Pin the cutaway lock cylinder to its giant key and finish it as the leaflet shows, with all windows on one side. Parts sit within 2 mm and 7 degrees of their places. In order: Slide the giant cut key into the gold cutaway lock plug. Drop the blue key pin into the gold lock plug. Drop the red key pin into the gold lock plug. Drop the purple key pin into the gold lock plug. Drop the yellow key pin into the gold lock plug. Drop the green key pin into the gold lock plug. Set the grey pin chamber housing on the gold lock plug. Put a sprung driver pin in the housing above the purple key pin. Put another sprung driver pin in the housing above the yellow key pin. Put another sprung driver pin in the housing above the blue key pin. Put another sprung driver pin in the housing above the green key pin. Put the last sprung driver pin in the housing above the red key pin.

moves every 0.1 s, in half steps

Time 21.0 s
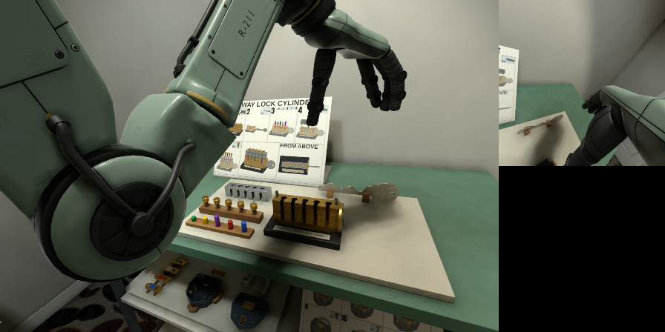C521 R539520362508599513597490521115t519487648i527625649m505626650r484626645e464523295

hold
hold
Ri501500500m501500500r500488501
Ri502500500m502500500r500451492
Ri503500500m502500500r502431465
Rm502500500r503444438
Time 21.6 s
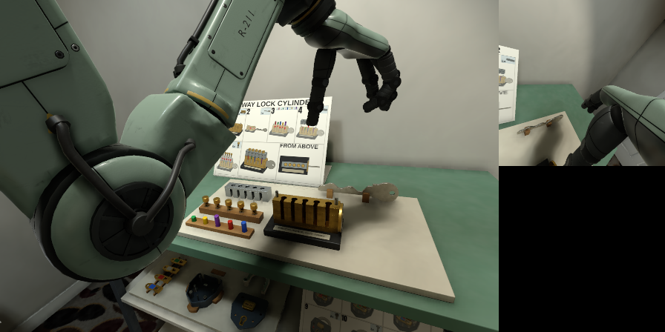C521 R539520362508599513597490521115t519487648i530625649m507626650r484560621e464523295

Rr504476447
hold
Rr500499493
Ri500499500r500500498
R504506503498498500500t500504501i500494501m500496500r500500499
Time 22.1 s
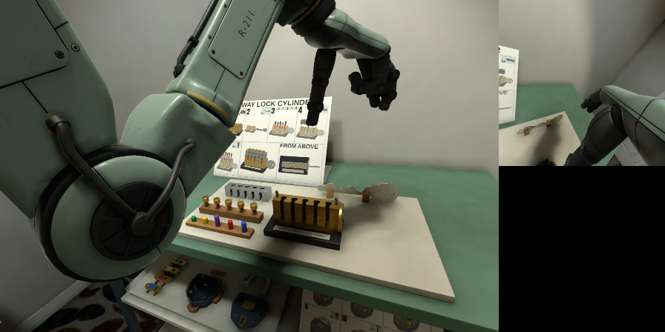C521 R539520362508599513597489521115t519487648i530624649m508626650r487548580e464523295

R509514506496494497500t500507501i500491501m500493500
R516524511491486494500t500509501i500490500m500490500
R521534515486478491500t500510500i500490500m500490500
R525536517484474489500t500510500i500490500m500490500
R523536517484474489500t500510500i500490500m500490500
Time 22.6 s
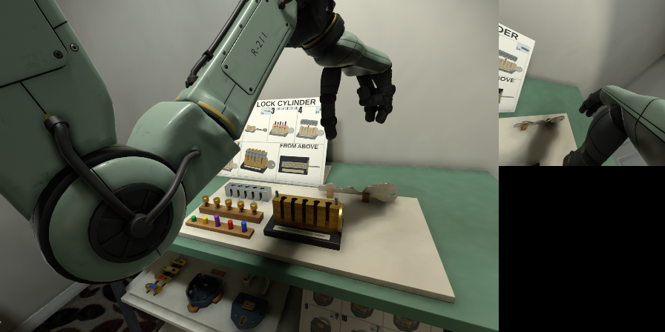C521 R545529366514599503591486540086t520503649i530606650m508610650r487549580e464524294

R521534517484472487500t500510500i500490500m500489500
R521532517482472486500t500511500i500490500m500489500
R519532516482472488500t500511500i500489500m500489500
R519532516484472489500t500510500i500489500m500490500
R520534514484472487500t500510500i500495500m500490500
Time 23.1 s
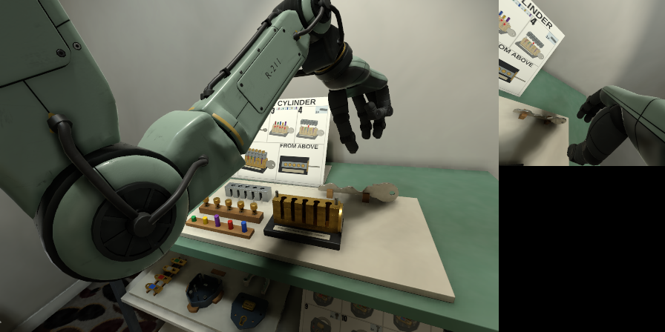C521 R551538370526596491575486565053t520519649i530589650m508592650r487549580e464523295

R520534514482472486500t500508500i500496500m500495500
R520534514482472488500t500502500m500496500
R521534517484472489500t500499500i500499500m500499500
R525536517484472489500t500504499i500497499m500496499r500500499
R527538518484474489500t500502500i501500500m500499500r499500500
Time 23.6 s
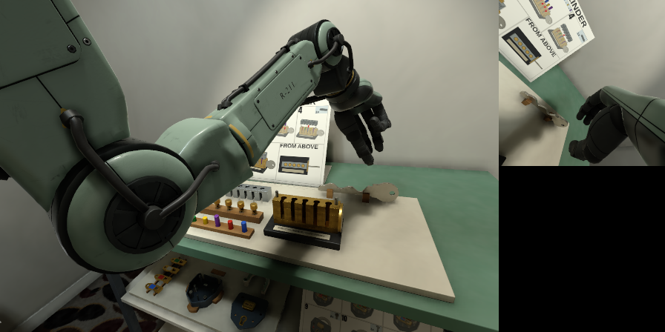C521 R557546374539591484555491583043t520524649i530586650m508587650r487549579e466523296

R532542521484474489500t500503500i500499500m500499500
R539544527486476489500t500499500i500501500m500501500r500500501
R549546530491484492500m500501500
R560548535t500499500
R551546529
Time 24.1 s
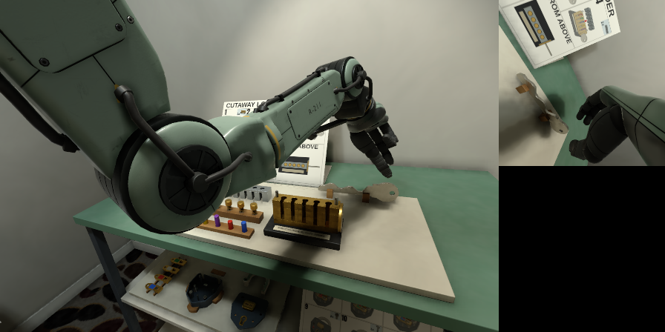C521 R572560382548586481540498592042t520525648i531587650m508587650r487549580e474520302

R533542519
R514534509
R504520503
R500510500
hold
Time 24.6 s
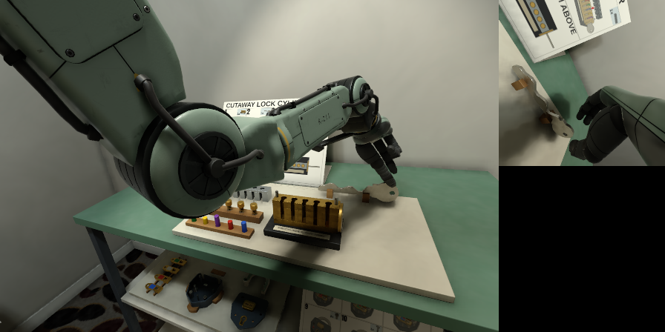C521 R575567384548586482540497592043t520525649i531587650m508587650r487549580e477518305

hold
hold
hold
R498512500t500502500i500499500m500498500
R500528502t500505500i500496500m500496500
R500538502m500495500
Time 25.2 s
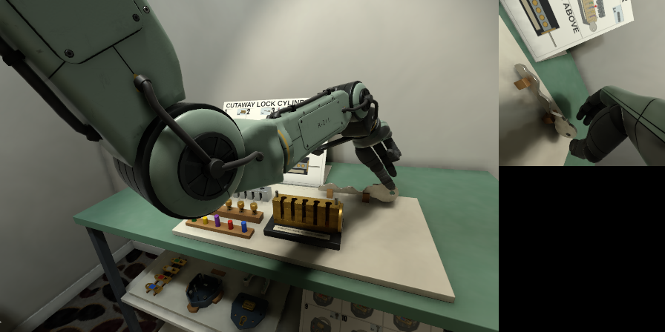C521 R575570384548586482540497592039t520527649i531585650m508585650r487549580e477518305

R500536502t500504500i500496500m500496500
R498528500t500504500i500496500m500495500
R498514500i500496500m500496500
R500506500t500504500i500496500m500495500
Rt500504500i500496500m500495500
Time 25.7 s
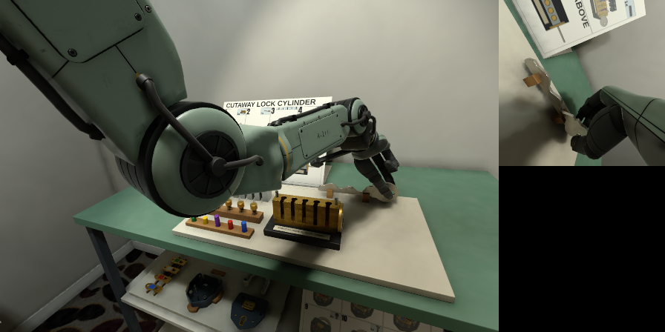C521 R575576384548586482540497592026t520533649i531578650m508577650r487549580e478518305

Rt499504500i500496500m500495500
Rt499504500i500496500m500495500
Rt500504500i500496500m500495500
Rt500504500i500496500m500495500
Rt500504500i500496500m500495500
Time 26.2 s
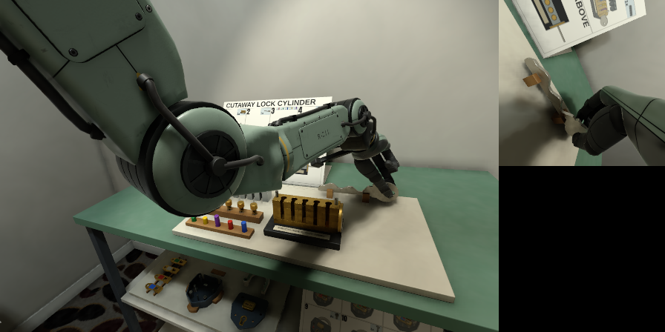C521 R575576384548586482540497592012t520540649i531572650m508569650r487549580e478518305

Rt500504500i500495500m500495500
Rt500504500i500495500m500495500
Rt500502500i500495500m500496500
Rt500499500i500495500m500500499
Rt500504499i500499500m500498499
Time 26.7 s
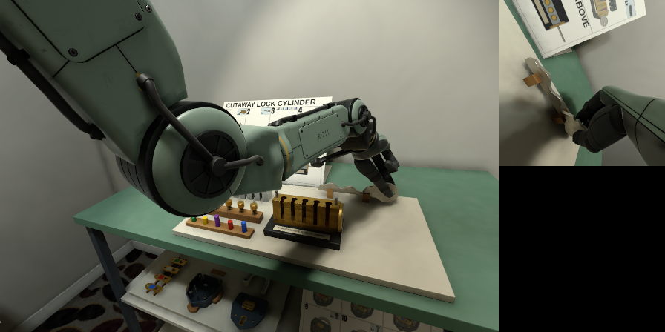C521 R575576384548586482540497592004t520542649i531565650m508565650r487549580e478518305

Rt501512496i499497498m500495497r500500497
Rt502519494i498494497m499491496r500500496
Rt502520493i498492496m499490495
R500496500r500500496
R500484500i499493497
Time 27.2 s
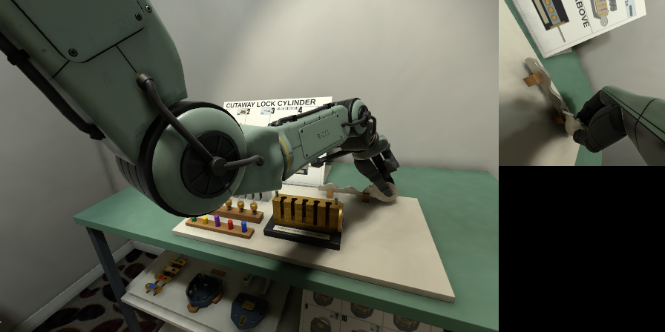C521 R575576384548586482540497592001t520544648i530564649m508564650r487549576e478518305

R500472498r500500497
R504466491r500501497
R511466478500500502500
R526478454m499491496r500501497
R537490430502500502500
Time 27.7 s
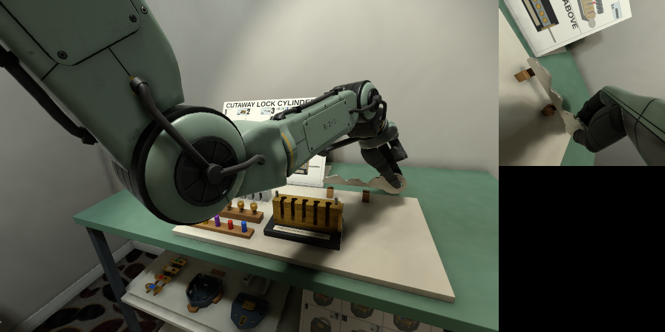C521 R577569380548586482540497592001t520545648i531565649m508564650r487550571e477519303

R536498414501500504500r500501497
R530500406501500504500
R516506403501500504500
R502510402501500504500
R488514408501502504500
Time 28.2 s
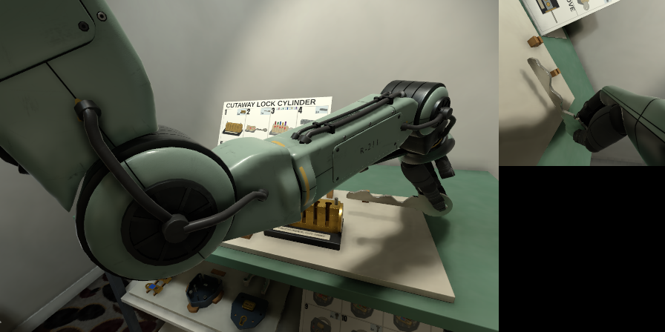C521 R584569353545588484539497592001t520544648i531565649m508564650r487551568e475522291

R480514416
R476512436500500502500
R474508456
R482504476
R490502490
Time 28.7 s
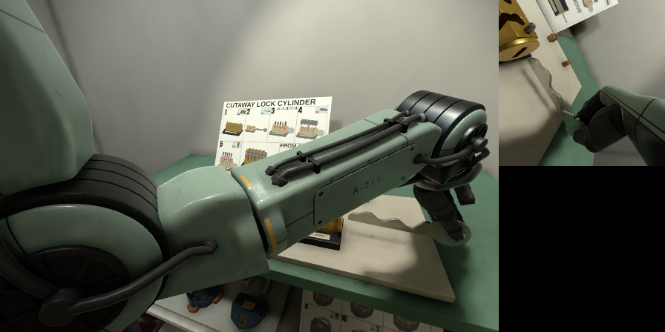C521 R578572337544589485539496592001t520544648i531565649m508564650r487551568e465525284

hold
hold
R500498500
hold
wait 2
R498500500
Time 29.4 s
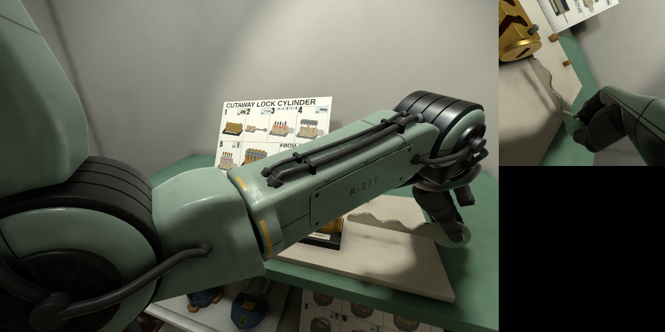C521 R577572336543589484540497592001t520544648i531565649m508564650r487551568e465525284

R496500501499496496500
R491500502497494493500
R491498502497494495500
R491500504
R491500504
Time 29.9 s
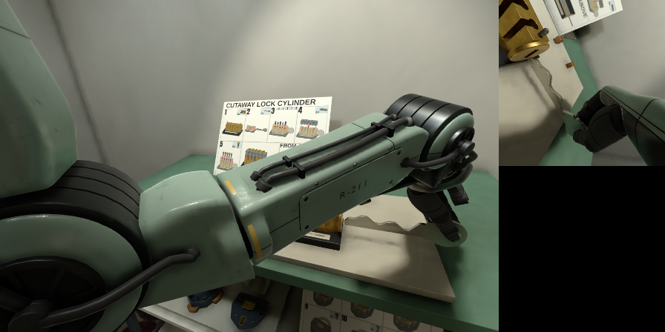C521 R576572337547587484536497593001t520544648i531565649m508564650r487551568e462525283

R491500504
R491500504
R491500504
R491498502
R493498503
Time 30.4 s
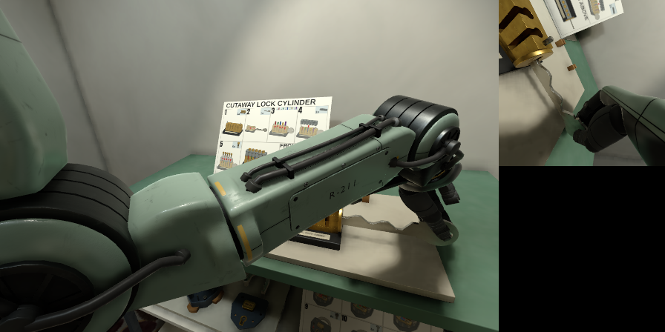C521 R573572338547587484536497593001t520544648i531565649m508564650r487551568e461525282

R498500502
hold
hold
hold
R487500505
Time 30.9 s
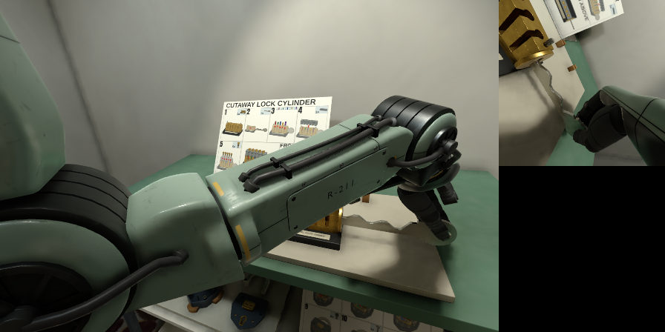C521 R572572339547587484536497593001t520544648i531565649m508564650r487551568e460525282

R471500510
R458500518
R450498522
R448500524502500500500
R448500522
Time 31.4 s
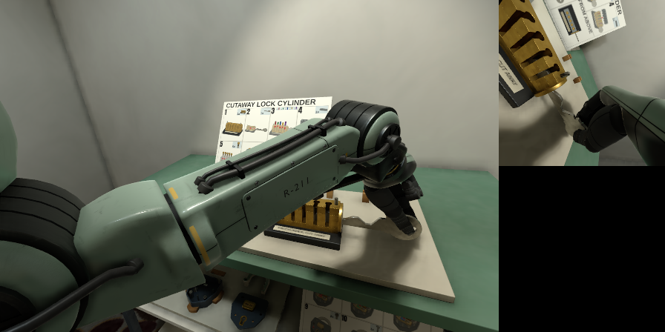C521 R560572344547587485536497593001t520544648i531565649m508564650r487551568e453526280

R449502520
R452500523
R457500520
R464500517
R467502514
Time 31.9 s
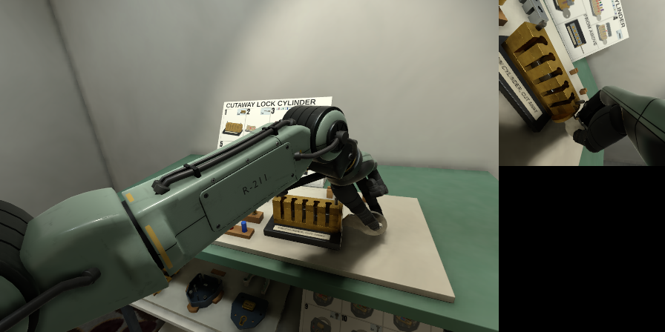C521 R548573349547587485536497593001t520545648i531565649m508564650r487551568e447526276

R470500514t500518494r500501499
R478500510
R487500505
R493500503
hold
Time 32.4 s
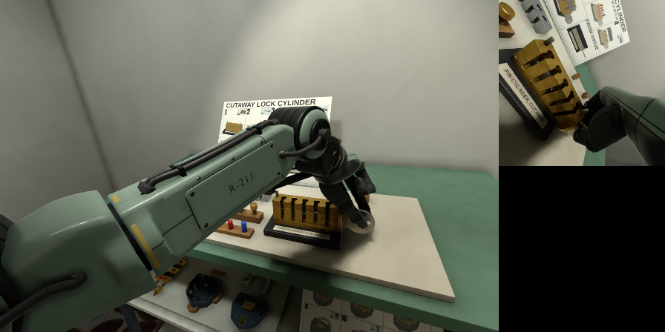C521 R544573351547587485536497593001t519545648i531565649m508564650r486552567e445526274

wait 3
R496500501t500509497i499496499m500495498
R493500503t501500500i501500500m500499500
Rt500499500i500501500m500501500
hold
Rt500500499i500501500m500501500
Rt500499500i500502500m500501500
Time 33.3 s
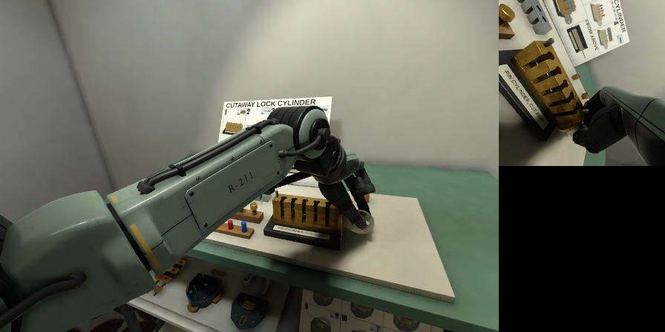C521 R544572351547587485536496593005t520542648i530567650m508566650r486552567e445526274

Rt500495500i500506500m500505500r500500501
Rt500492500i501511500m500511499r500498506
Rt500490500i501515500m500513500r500496508
Rt500490500i500518499m500512500r500497508
R500486500r500499506
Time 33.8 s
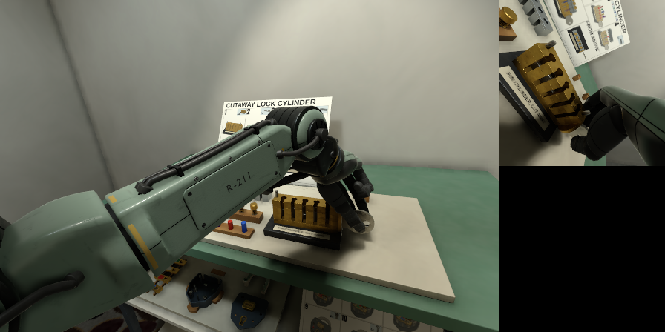C521 R543572352547587485536497593035t520530648i531586649m508582650r487548576e445526274

R500470500t500497500i500502501r500501504
R493452503i500496501
R489442506i500495501r500500501
R487444505r500500501
R489456506
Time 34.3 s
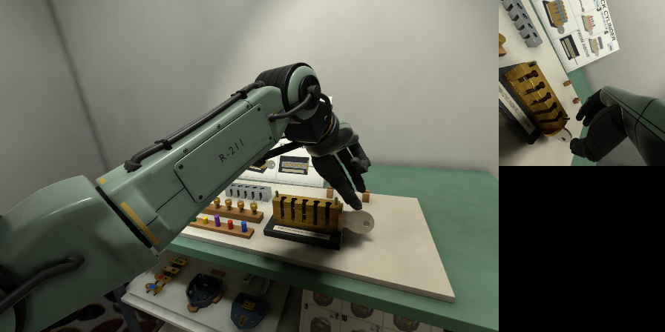C521 R541560352547587485536496593036t520528649i530584650m508583650r487548579e445526274

R493472505
R498486502
R500496500
R500498500
hold
hold
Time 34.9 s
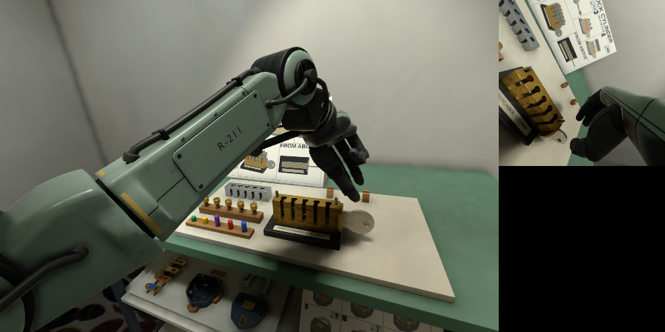C521 R540556353547587485536497593036t520528649i530584650m508583650r487549580e446526274

hold
Rt500496501i500506501m499496497
Rt500483503i497520503m498480484
Rt500471502i495532501m499472464
Rt500470499i493531497m501476454
Rt500476496i493519495m501492465
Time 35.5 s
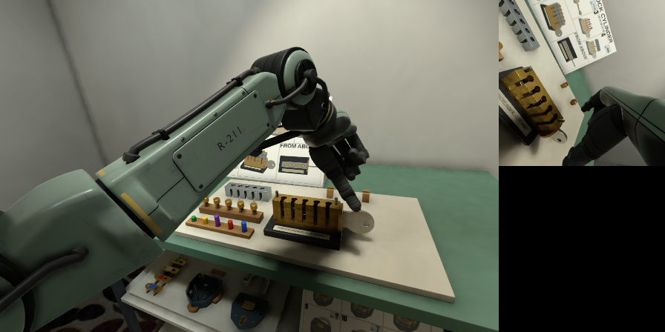C521 R540556353547587485536497593071t519496650i524620650m507552604r487549580e446526274

Ri494508497m501498483
Rm500499493
Rm500500494
Rt500502501i499497501
R494500501t500506501i500493501
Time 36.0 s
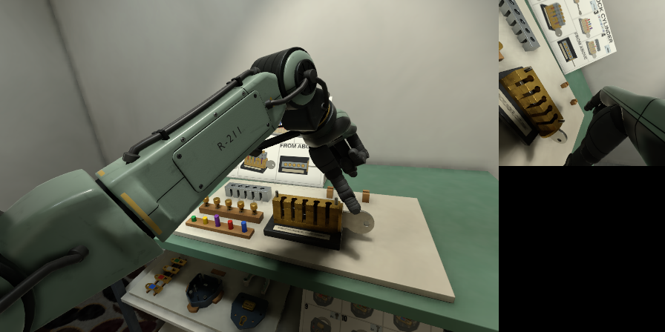C521 R540556353547587485536497593080t519488648i519622649m508553590r487549580e446526274

R485500503t500509501i500490501
R473500505500500498500t500510501i500491500
R462498506t500509500i500491500
R449498508t500506500i500490500
R441500508500502500500t500503498i500490500
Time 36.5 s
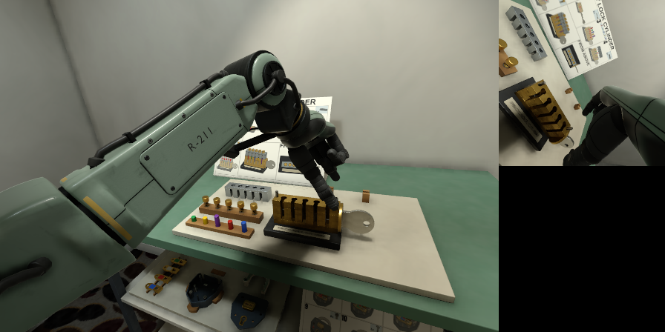C521 R531555354548587485536496593059t519502650i519607650m508553590r487549580e442526270

R437500509t500503499i500490500
R436500511502502500500t500506500i500490500
R436500511502502498500t500509500i500489500
R437500509t500510500i500489500
R437500509500502500500t500510500i500490500
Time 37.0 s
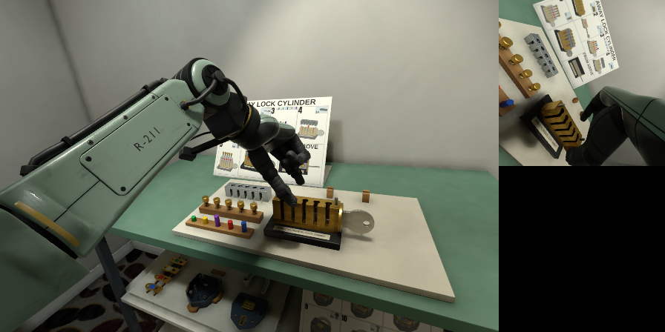C521 R511555357549586485538495592038t519513649i520588650m508552590r487549580e440525261

R436500511t500510500i500495500
R436500511502502500500t500511500i500496500
R437502509t500511500i500498500
R437506509500502500500t500501499i500496499
R440510512500502500500t501506498i501490498m500500498r500500498
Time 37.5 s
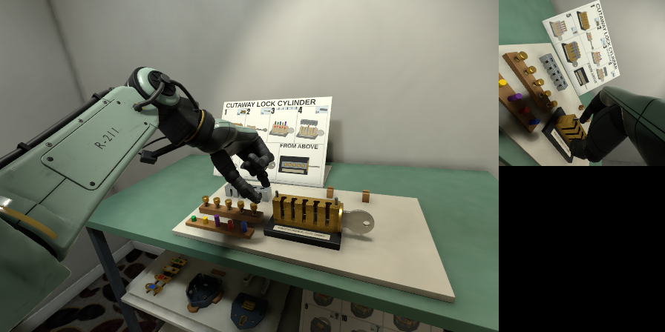C521 R493556360549586485540493591023t519525648i520582650m508552589r487549580e445524256

R449522512500502500500t500502500i500500501m501500500r500499500
R459532512t500503500i500499500m500500501r500499500
R471540510t501509499i501494498m500500498r500500498
R482546507502502500500t500501500i500502500m500500501r500501501
R489544504i499505501m500500501
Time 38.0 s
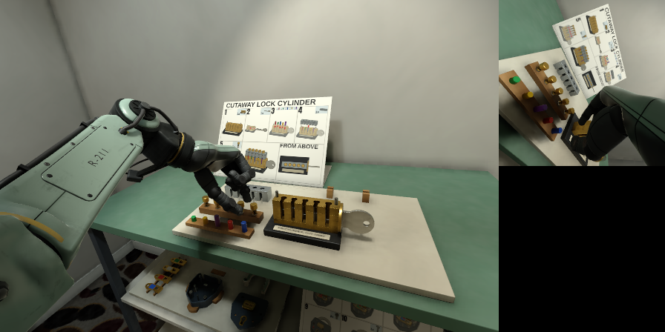C521 R485566363550585484542492591015t520532648i521579649m508552589r487549579e449524257

R496534501t499496501
R498524502
R498518500
R500512500
R500506500
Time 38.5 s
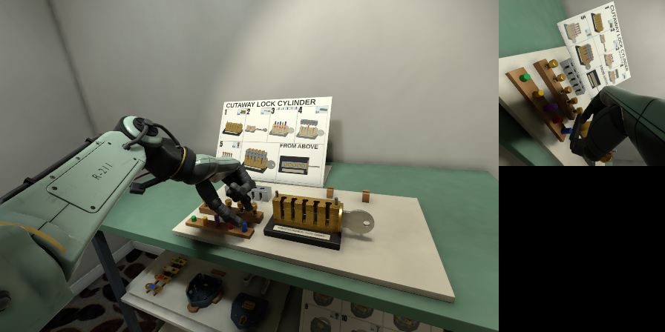C521 R484572363550585485542492591020t519529649i520583650m508552590r487549580e449524257

hold
R500500500
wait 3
R500510500t500504500i500497500
R500520500498500500500t500506500i500495500
R500524500
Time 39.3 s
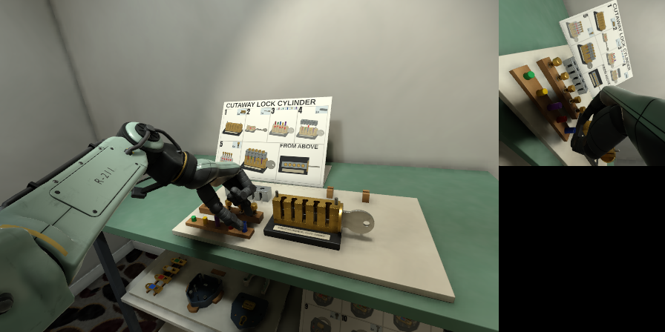C521 R484575363550585484542493591014t520533649i520579650m508552590r487549580e449524257

R498524502t500504500i501495500
R498518500t500504500i501495500
R500510500t500504500i501495500
Rt500504500i500495500
Rt500504500i500495500
